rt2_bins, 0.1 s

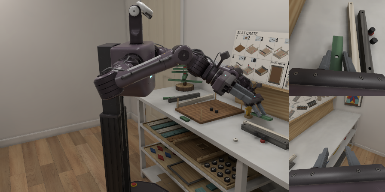R 598 -462 368, 86 -20 -48, -22 -97 0, 44. L 739 141 77, 48 -51 -71, -73 -69 0, 29. Base. Camera 500 -1404 668, -27 91 -30, 96 27 -4

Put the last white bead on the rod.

0 127 129 111 129 133 127 153 116 137 140 128 128 136 255 128 128 128
